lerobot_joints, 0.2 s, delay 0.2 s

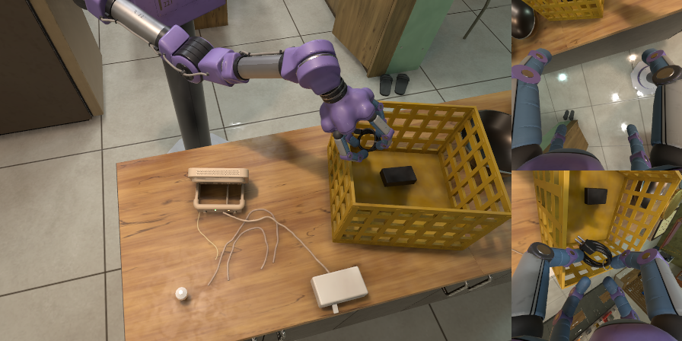R joints 68 -17 52 37 -100 35, 878 16 1186, 54 34 -77, 80 7 59, 55, tips 0 -44 177, 36 9 174, 0 30 172, -30 0 172. L joints 46 107 135 -99 117 -84, 348 362 1334, 36 -3 -93, 3 -100 5, 195, tips 0 110 179, 110 0 179, 0 -110 179, -110 0 179. Camera 1082 -556 1902, -39 36 -85, 66 75 2
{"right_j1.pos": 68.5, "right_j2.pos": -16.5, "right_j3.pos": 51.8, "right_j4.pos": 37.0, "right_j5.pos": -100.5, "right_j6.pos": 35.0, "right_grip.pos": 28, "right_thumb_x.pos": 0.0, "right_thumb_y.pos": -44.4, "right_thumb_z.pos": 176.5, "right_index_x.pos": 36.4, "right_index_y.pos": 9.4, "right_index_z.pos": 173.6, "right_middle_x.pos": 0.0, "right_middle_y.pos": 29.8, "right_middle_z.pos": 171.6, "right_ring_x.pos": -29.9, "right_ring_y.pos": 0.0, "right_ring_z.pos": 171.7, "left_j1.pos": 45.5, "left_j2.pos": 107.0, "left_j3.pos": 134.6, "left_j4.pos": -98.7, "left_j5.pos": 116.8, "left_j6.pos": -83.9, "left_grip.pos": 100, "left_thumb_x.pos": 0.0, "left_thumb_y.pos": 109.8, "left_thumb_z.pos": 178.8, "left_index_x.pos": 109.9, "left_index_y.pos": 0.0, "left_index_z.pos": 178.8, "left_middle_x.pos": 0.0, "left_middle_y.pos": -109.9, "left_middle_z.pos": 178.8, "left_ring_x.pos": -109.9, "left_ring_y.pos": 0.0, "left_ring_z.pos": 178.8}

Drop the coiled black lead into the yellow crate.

{"right_j1.pos": 74.9, "right_j2.pos": -20.8, "right_j3.pos": 33.5, "right_j4.pos": 31.9, "right_j5.pos": -80.4, "right_j6.pos": 36.4, "right_grip.pos": 20, "right_thumb_x.pos": 0.0, "right_thumb_y.pos": -36.2, "right_thumb_z.pos": 173.6, "right_index_x.pos": 28.4, "right_index_y.pos": 0.4, "right_index_z.pos": 170.6, "right_middle_x.pos": 0.0, "right_middle_y.pos": 29.5, "right_middle_z.pos": 171.5, "right_ring_x.pos": -29.6, "right_ring_y.pos": 0.0, "right_ring_z.pos": 171.6, "left_j1.pos": 45.5, "left_j2.pos": 107.1, "left_j3.pos": 134.5, "left_j4.pos": -98.5, "left_j5.pos": 116.6, "left_j6.pos": -83.9, "left_grip.pos": 100, "left_thumb_x.pos": 0.0, "left_thumb_y.pos": 109.8, "left_thumb_z.pos": 178.8, "left_index_x.pos": 109.9, "left_index_y.pos": 0.0, "left_index_z.pos": 178.8, "left_middle_x.pos": 0.0, "left_middle_y.pos": -109.9, "left_middle_z.pos": 178.8, "left_ring_x.pos": -109.9, "left_ring_y.pos": 0.0, "left_ring_z.pos": 178.8}
